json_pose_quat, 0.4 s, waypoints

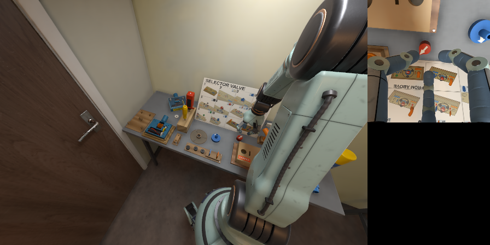R 239 -304 133, 0 0 -100, 96 27 0, 34, tips 0 -25 146, 21 13 146, -22 12 147. Base. Camera 40 176 690, 56 -28 -78, -45 -89 0
{"arm": {"position": [0.239, -0.304, 0.133], "rotation": [0.001, 0.603, 0.798, -0.001], "gripper": 0.034, "thumb": [0.000, -0.025, 0.146], "index": [0.021, 0.013, 0.146], "middle": [-0.022, 0.012, 0.147]}, "base": [0.000, 0.000, 0.000]}

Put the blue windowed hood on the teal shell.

{"arm": {"position": [0.167, -0.433, 0.133], "rotation": [-0.001, 0.503, 0.864, -0.003], "index": [0.022, 0.013, 0.146], "middle": [-0.021, 0.013, 0.147]}}
